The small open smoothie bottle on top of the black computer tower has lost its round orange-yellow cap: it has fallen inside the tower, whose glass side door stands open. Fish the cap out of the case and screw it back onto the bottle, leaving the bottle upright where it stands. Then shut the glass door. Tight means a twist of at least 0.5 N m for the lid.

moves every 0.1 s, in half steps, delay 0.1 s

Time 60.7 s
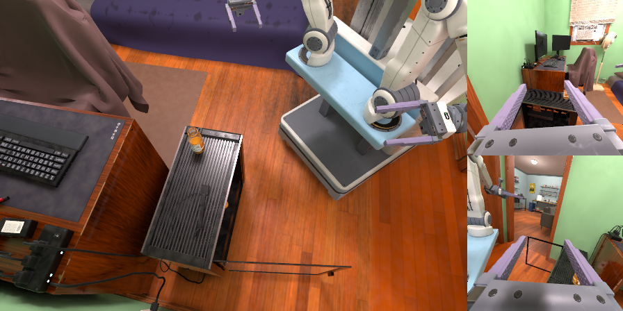C563 R501660457521507402403493479080e538610491 L578644344400507497496493600080e615602403

hold
R500504500 L500504500
R500512500e500514500 L500512500e500514500
R500528500e500528500 L500528500e500528500
R500542500e500542500 L500542500e500542500
R500554500e496550502 L500554500e502548497
R500562500e495554504 L500562500e502550494
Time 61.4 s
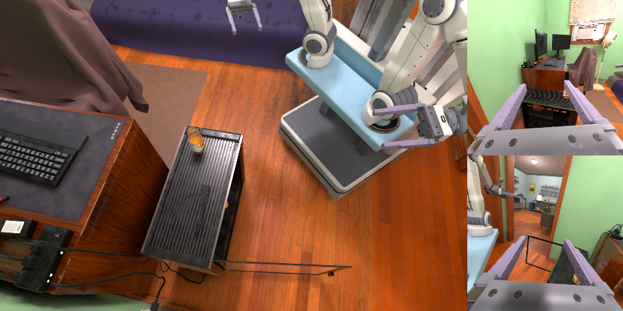C563 R501664457521507402403493479080e538614491 L578648344400507497496492600080e615606403

R500558500e496554502 L500558500e502552497
R500554500e500552500 L500554500e501552498
R500550500e501552498 L500550500e500552500
R500550500e501552498 L500550500e500552500
R500550500e501552498 L500550500e500552500
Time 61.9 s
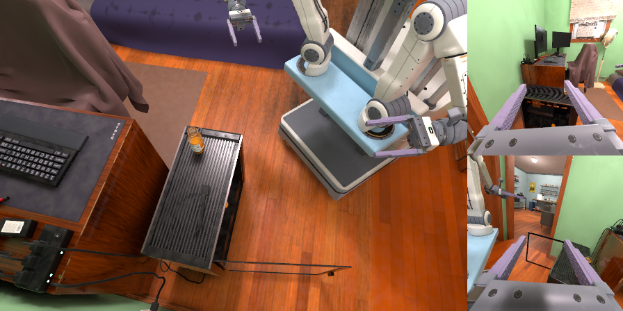C563 R501677457521507402403493479080e537628491 L578662344400507497496493600080e615620402

R500554500e500552500 L500554500e500552500
R500552500e500552500 L500552500e500552500
R500552500e500552500 L500552500e500552500
R500550500e501552498 L500550500e499552502
R500552500e500552500 L500552500e499552502
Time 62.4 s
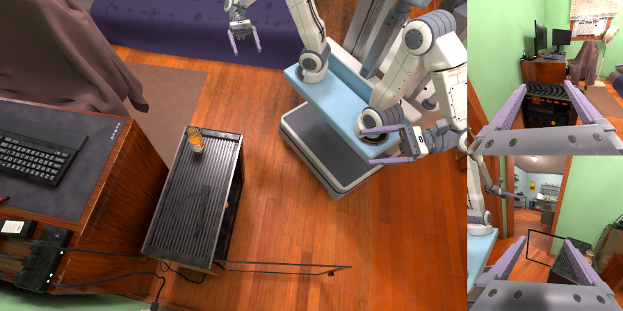C563 R501688457521507402403493479080e537637491 L578672344400507497496492600080e615629402

R500546500e504550498 L500546500e498552503
R500536500e508546496 L500536500e497550508
R500522500e507530498 L500522500e497534508
hold
hold
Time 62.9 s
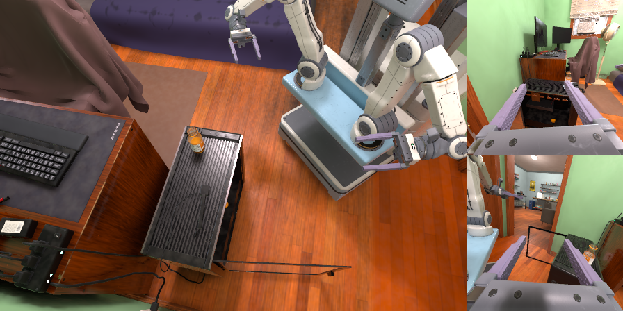C563 R501697457521507402403493479080e538647491 L578681344400507497496492600080e615639403

hold
R500500500498500506500 L493506500
R500500500496498515500 L481514498500502497500
R500500500494498528500 L462526497498504493500
R500500500493498537500 L445540494498504489500
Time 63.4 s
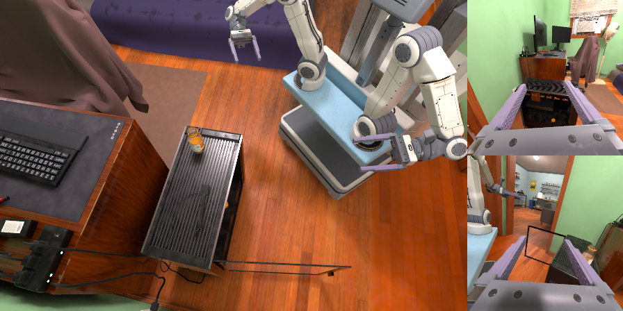C563 R501697457521507402403487478080e538647491 L576683344400508497497493600080e615640403

R500500500490496547500 L424554491498504486500
R500500500488496556500 L411566489496506485500
R500500500487496560500 L403576490496506482500
R500500500486496562500 L403584493496506482500
R500500500485496564500 L406590495497506480500
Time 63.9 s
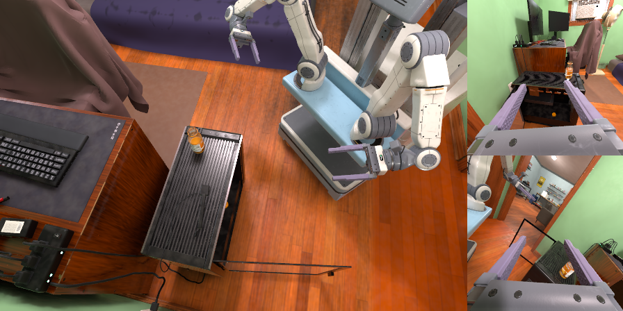C563 R501697457521507402416450479080e538647491 L558695342402518502501495600080e618639400

R500500500487494565500 L409596495497508480500
R500500500487496565500 L412600497497508480500
R500500500488496563500 L416604499494506481500
R500500500486496562500 L420608503494506481500
R500500500488494563500 L425612504496506482500
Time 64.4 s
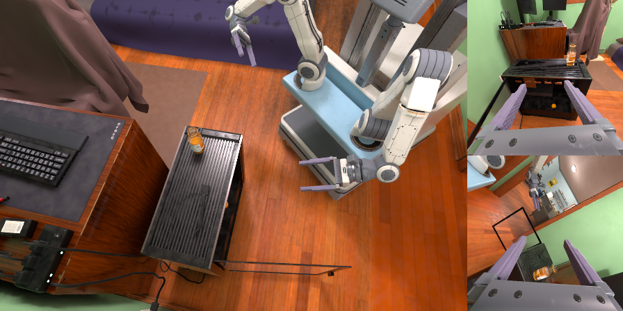C563 R501697457520507402454413484080e538647491 L537719341406533507507498600080e613641380

R500500500487494565500 L429614505496506482500
R501500498487496565500 L432616507496506482500
R500500500485496564500 L434616508496506482500
R500500500486496562500 L437618508496508482500
R500500500486494562500 L440618510496508482500
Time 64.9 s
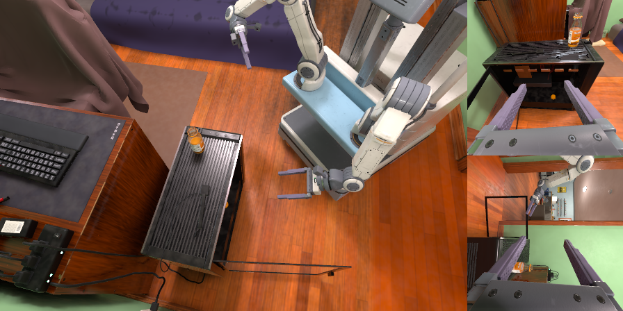C563 R501697457520507402496400492080e538647491 L524741343411544510511499599080e601647366

R500500500488494563500 L443620510496506482500
R500500500487496565500 L444620511498506483500
R502500501487496565500 L446622512498506483500
R502500501485496564500 L448620513496506485500
R500500500486496562500 L448620513495506484500
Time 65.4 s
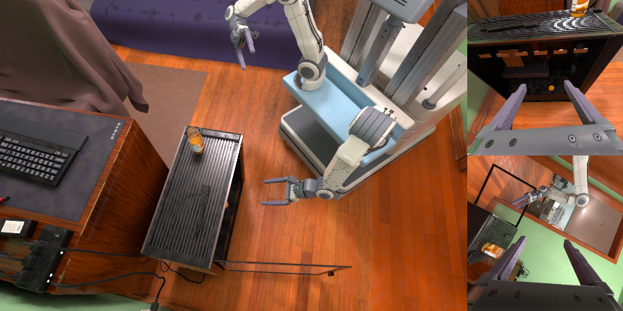C563 R501697457521507402548412504080e538647491 L510770345419557514517500599080e577664352

R500500500486496562500 L450620513495506484500
R500500500488496563500 L450622513496506485500
R500500500487494565500 L452622514496506485500
R500500500487494565500 L452620514496506485500
R500500500487494565500 L452616514496506485500
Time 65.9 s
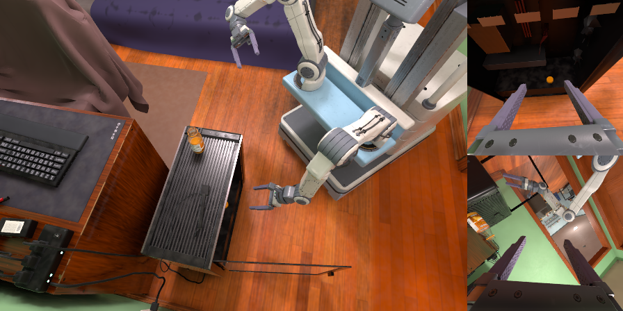C563 R501697457521507402580441513080e538647491 L500794348426565516522500598080e564680350

R500500500486496562500 L450612513497504488500
R500500500486496562500 L448608513499502492500
R500500500486496562500 L446602515499502494500
R500500500487496558500 L445594517
R500500500490496550500 L446588515
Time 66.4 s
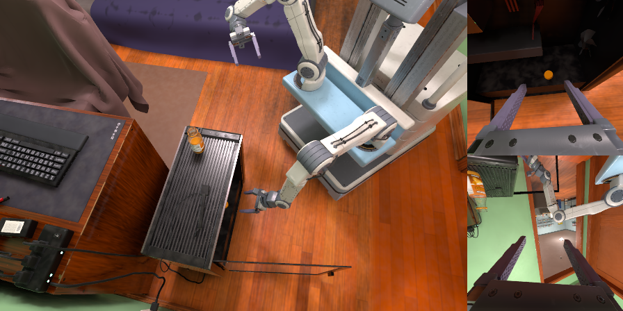C563 R501697457521507402597490520080e538647491 L487820351432571518525500597080e550705352

R500500500493498537500 L450576513
R500500500494498528500 L458564509
L470546507
L479530504
L488516503
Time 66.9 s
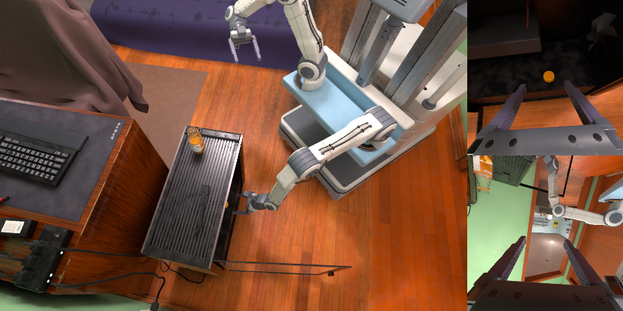C563 R501697457521507402597510521080e538647491 L479833354432571518525500597080e546718355

hold
R501500498500500500500
hold
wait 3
L496506502
L488516506500500500496
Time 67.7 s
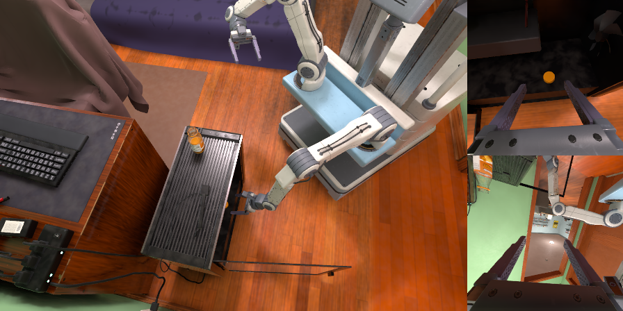C563 R501697457521507402597510521080e538647491 L478834354432571518525500597080e546721356

L476534512
L464550518500500500495
L455562524
L451568526
L452566524
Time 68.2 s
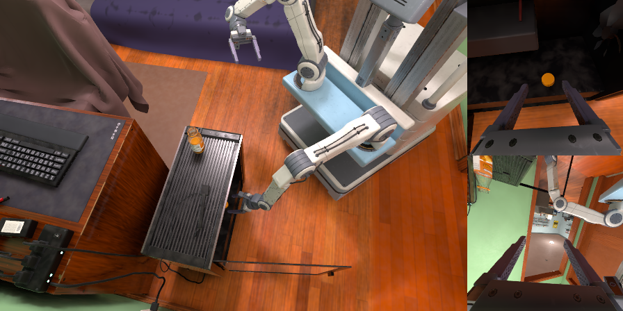C563 R501697457521507402597510521080e538647491 L472842357432571518525500597072e545731359

L458558519
L468546513
L476534509
L482524504
L489516502
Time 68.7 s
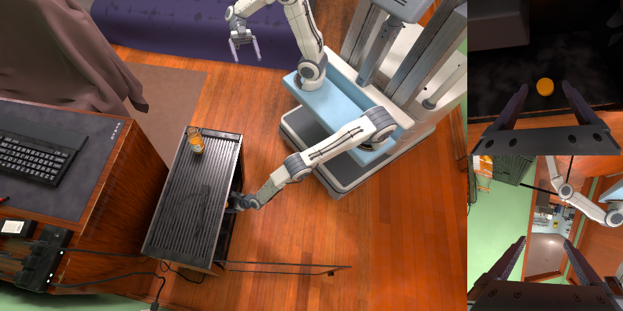C563 R501697457521507402597510521080e538647491 L464854361432571518525500597072e547750366

L494508501
hold
hold
L500500500500500500460
L500500500500500500460
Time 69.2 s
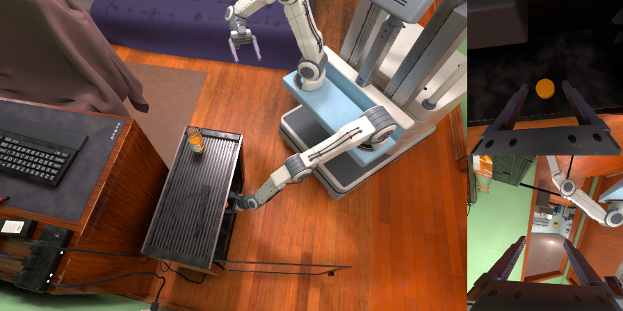C563 R501697457521507402597510521080e538647491 L462856361432571518525500597072e547752366

L500500500500500500460
L500500500500500500460
hold
L503494500
L508486499
L519474494
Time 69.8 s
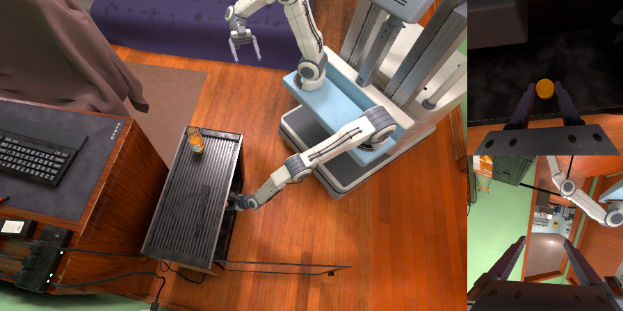C563 R501697457521507402597510521080e538647491 L463856361432571518525500597040e547752366

L532462491
L551450488
L568440483
L583436479
L590436480500500500500
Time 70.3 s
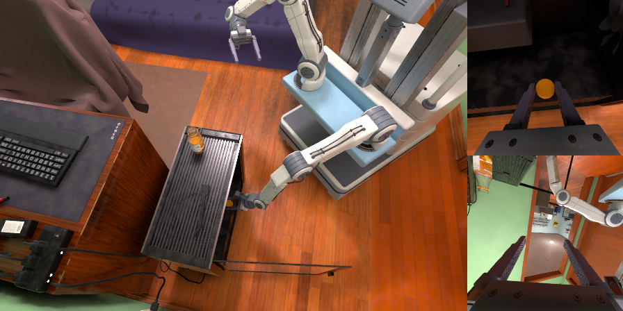C563 R501697457521507402597510521080e538647491 L471847359432571517525500597040e544737361

L587442480
L579450481
L561462485
L542474491
L521486496
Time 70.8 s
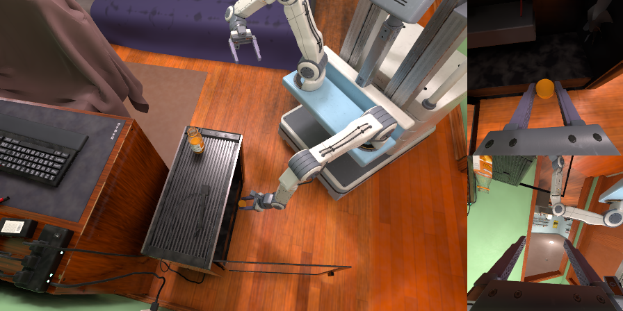C563 R501697457521507402597510521080e538647491 L488835355432571517524500597040e547719353

hold
hold
hold
R500496500 L500496500
R499490502e500490500 L500490500e500490500
R499478502e500478500 L500478500e500478500
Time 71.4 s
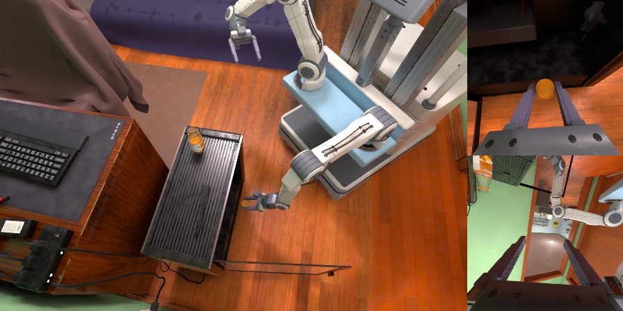C563 R501697457521507402597510521080e538647491 L491834354432571517525500597040e548717352

R500466500e499464502 L500466500e500466500
R500454500e500454500 L500454500e500454500
R500444500e504448498 L500444500e500444500
R500436500e507446498 L500436500e500436500
R502440501e505446496 L500440500e500440500
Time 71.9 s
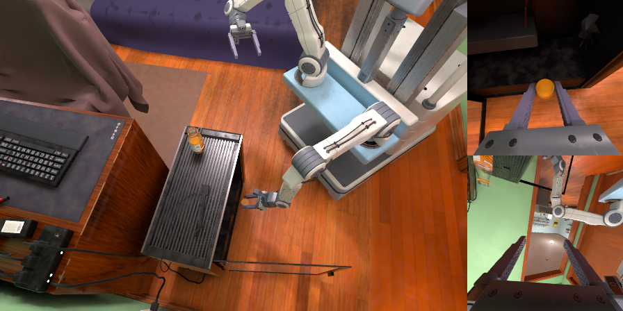C563 R501689457521507402597510521080e538640491 L491826354432571517525500597040e548709352

R500444500e503448500 L500444500e500444500
R500448500e500448500 L500448500e500448500
R500448500e500448500 L500448500e500448500
R500450500e500448500 L500450500e500450500
R500450500e500448500 L500448500e500448500
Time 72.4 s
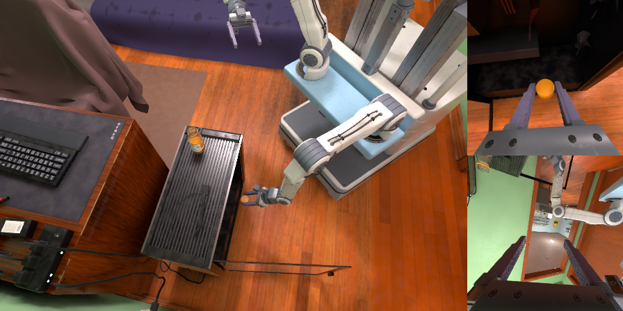C563 R501677457521507402597510521080e539628490 L491813354432571517525500597040e548696352

R500448500e500448500 L500448500e500448500
R500448500e500448500 L500448500e500448500
R500448500e500448500 L500450500e500450500
R500448500e500448500 L500450500e500450500
R500450500e500448500 L500448500e500448500
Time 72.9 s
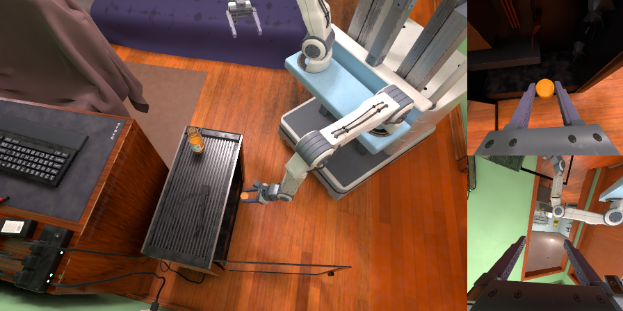C563 R501665457521507402597510521080e539617490 L491802354432571517525500597040e548685352

R500450500e499450502 L500450500e500450500
R500450500e500450500 L500450500e500448500
R500450500e500450500 L500450500e500450500
R500450500e500450500 L500450500e500450500
R500450500e500450500 L500450500e500450500
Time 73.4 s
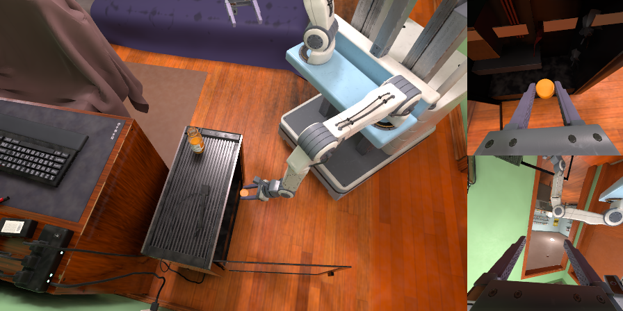C563 R501654457521507402597510521080e539606490 L491791354432571517525500597040e548674352

R500454500e499450502 L500454500e500452500
R500462500e495452504 L500462500e500462500
R500474500e495464504 L500474500
hold
hold
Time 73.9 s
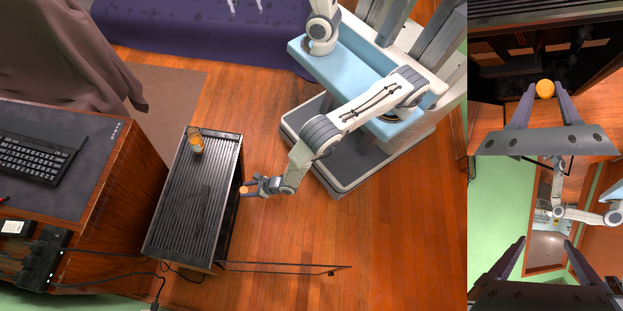C563 R501645457521507402597510521080e538596491 L491782354432571517525500597040e548665352

hold
L500494500
R497502498502498504500 L502486501
R494508495504496505500 L503476502502502504500
R484518491508492509500 L504456505502506507500
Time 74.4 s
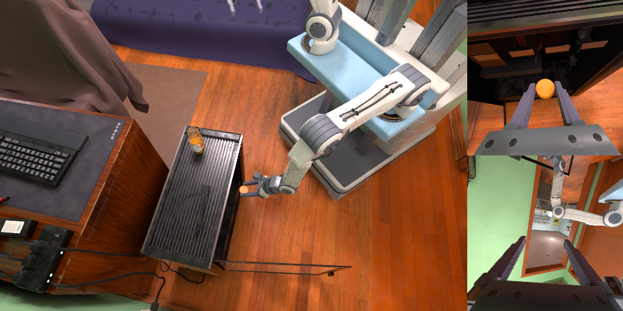C563 R501645457521507402597510522080e538595491 L491781354432571517525500597040e548664352

R475526486512488514500 L504434508504510511500
R466536482517482520500 L506410512506512515500
R460544477521480526497 L506392515508514519500
R455550474524478528500 L508378516507516520500
R452552474526476529500 L510372517509518522500
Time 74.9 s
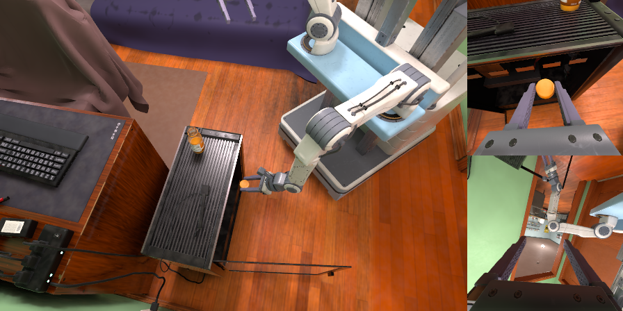C563 R495651454529520406593519533077e532597489 L492766356427564524531499595040e551653350

R452554474526476529500 L511370518509518522500
R449554475526476529500 L510370517509518522500
R449554475526476529500 L504376521510518520500
R448552476526476529497 L496388522508516519500
R448552476526476529500 L480406527506512515500
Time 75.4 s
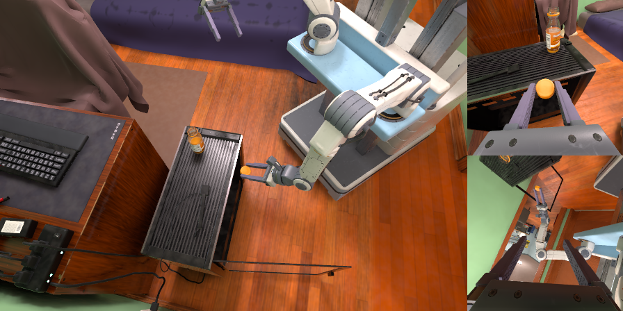C563 R485663448539544419579529554077e523602484 L494738360422551537543500590040e559635349

R448554476524478531500 L464424531504508511500
R448554476524478531500 L447444538502506507500
R447552478526476529497 L435460541502504504500
R447552478526476529500 L425472544
R446552479526476529500 L421476543
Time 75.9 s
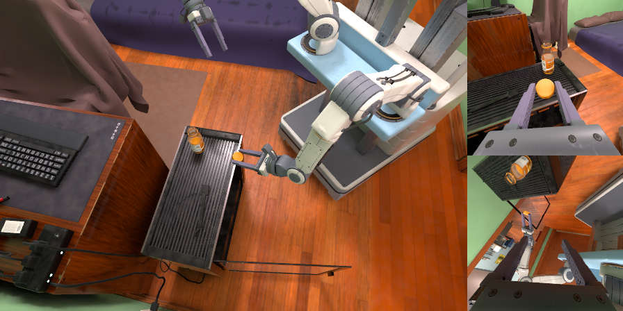C563 R473675443540567437560533573071e516606478 L486722367421543544549500587040e560627355

R444552478524476531500 L419478545
R444550478524476531500 L419478545
R445550477526476529500 L419480545
R444550478526476529497 L423480543
R442550477526476529500 L433482537
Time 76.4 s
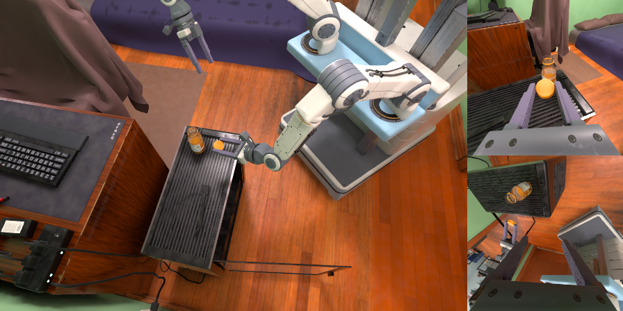C563 R461686438533585458538528588071e510612469 L468717376421543544549500587040e554628365

R442548477524476531500 L444484531
R442548477524476531500 L459488522
R441548479524476531500 L472492517
R441546479526476529500 L486496509
R442544477524478528497
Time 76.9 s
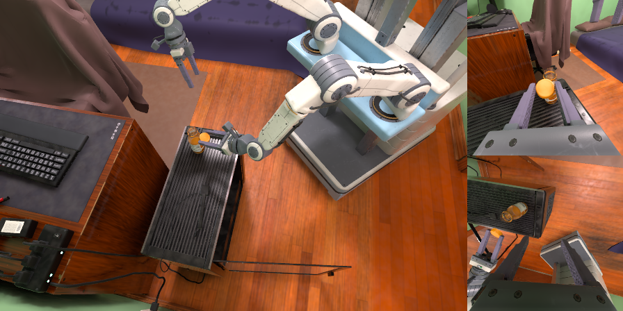C563 R448697434519596481516516597068e506618460 L457714383421543544549500587040e550630370

R450540480521480526500
R458532483518482523500
R468522489514486518500
R477514490509492512500
R488510496505496506500
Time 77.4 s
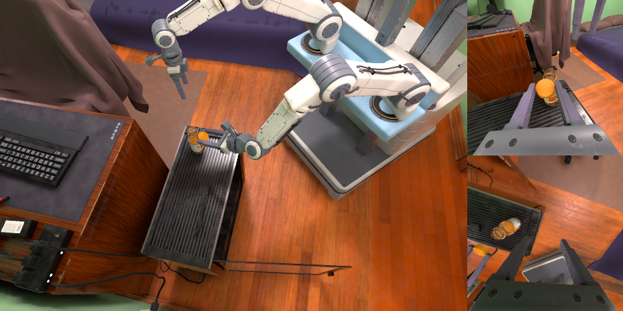C563 R438705430502600498500502600065e504623453 L456714384421543544549500587040e550630371

R494504498
hold
hold
L489500512
L478502526
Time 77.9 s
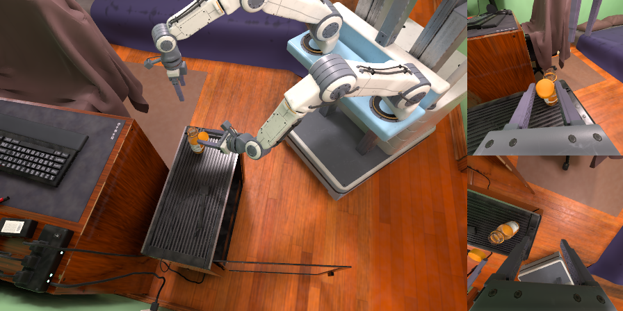C563 R436706429500600500498500600065e504624451 L456714383421543544549500587040e550630371

L466504539
L459502545
L461504539
L466504529
L474502515
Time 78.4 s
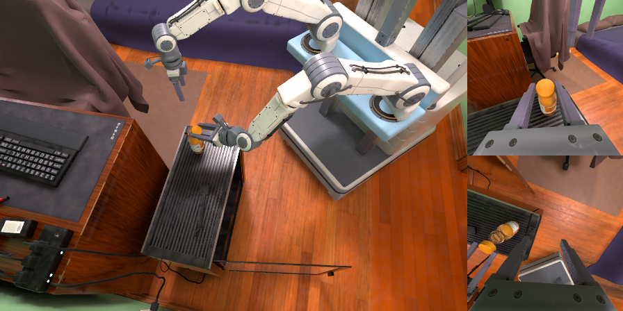C563 R436706429500600500498500600065e504624452 L448715391421543544549500587040e547633375

L482502511
L487502508
L491500506
L492500504496500495500
L495502504493500490500
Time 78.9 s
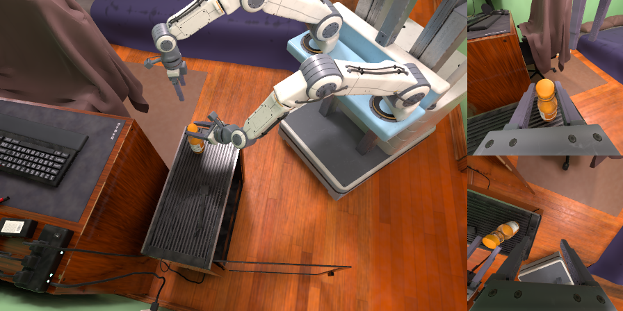C563 R436706429500600500498500600065e504624452 L445716394421543544549500587040e545636377

L495504504490500483500
L496506502488500476500
L496506502484500471500
L497506500483500470500
L497506500483498472500
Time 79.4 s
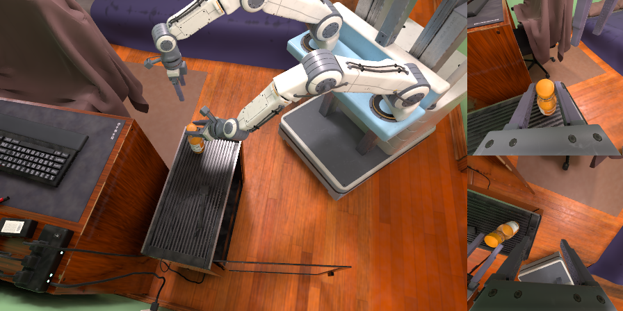C563 R436706429500600500498500600065e504624452 L444717394431561539549500587040e545634381

L497506500486498475500
L498506499490498483500
L500506497
L501504498498500496500
hold
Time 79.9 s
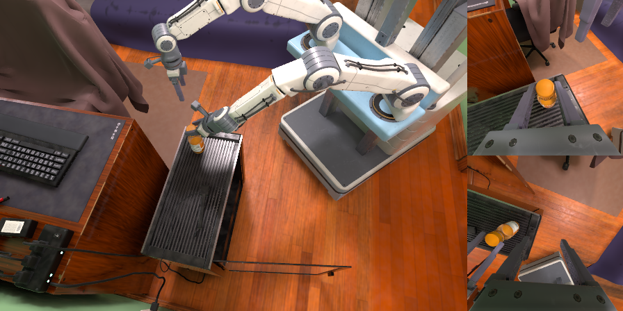C563 R436706429500600500498500600065e504624452 L443718394438571534548500588040e545635383

hold
hold
L500506500
L500510500500500500540
hold
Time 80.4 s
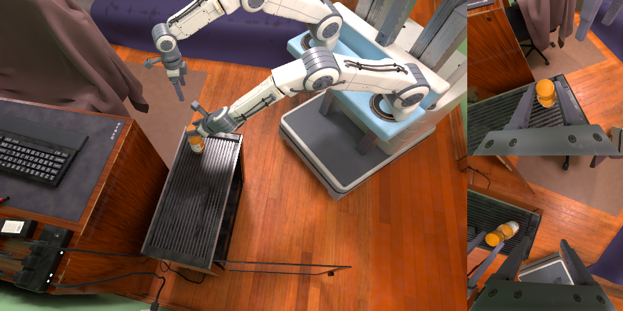C563 R436706429500600500498500600065e504624452 L443719394439571534549500587040e545635383

hold
hold
L500500500
L499506502500500503500
R501500498 L498514503504500508500
R503502490500496500500 L495530504508500513500
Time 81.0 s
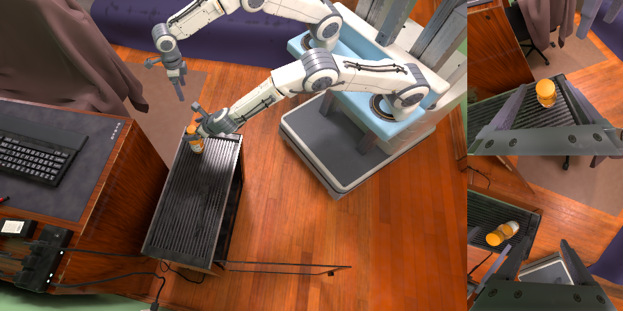C563 R436706429500600500498500600065e504624452 L443720395437570535549500587080e544636382

R506502475500494500500 L492544504511500518500
R513506450500488500500 L488558506515500526500
R519508427500482500500 L486566505516500532500
R524510408500476500500 L485570504518500536500
R525510399500474500500 L485570504518498536500
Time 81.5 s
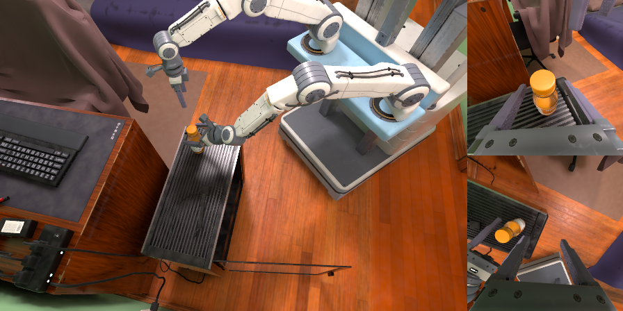C563 R439707420500600500490500599065e505625448 L441731396428555541549499587080e541645380

R525512396500476500500 L486564505518498533500
R524512401500480500500 L489554504516498529500
R522512414500484500500 L492540501510500523500
R517512430 L494528501506500515500
R513510450 L497514500504500508500
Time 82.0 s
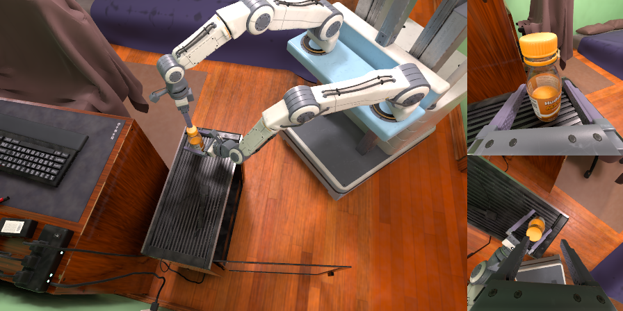C563 R444710399500600500474499597065e506632436 L439743397418534546549500587080e538665378

R507508468498498499500
R505504484
R502500494
hold
L502500501500500500460
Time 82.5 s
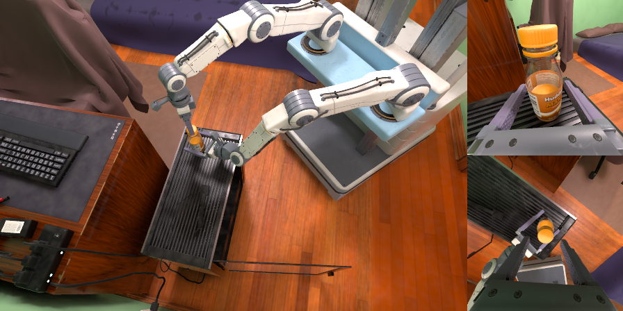C563 R445711393500600500473500596065e506635433 L438745397417531546549500587080e538669377

L502500501500500500460
R500500500 L500500500500500500460
L500500500500500500490
L500500500500500500490
L500500500500500500490
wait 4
R500504500
R498510499
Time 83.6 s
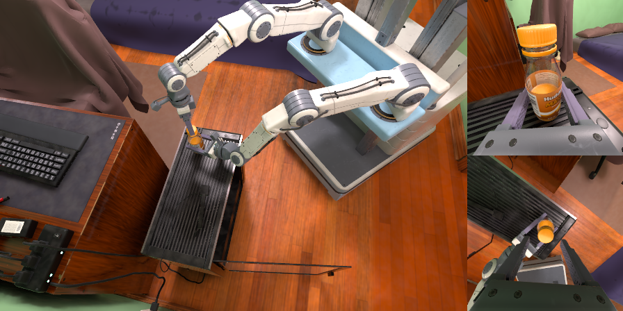C563 R445711393500600500473500596065e506635433 L439745397417531546549500587054e538669377

R497520500
R497528500
R499534502
R499536502
R499530502
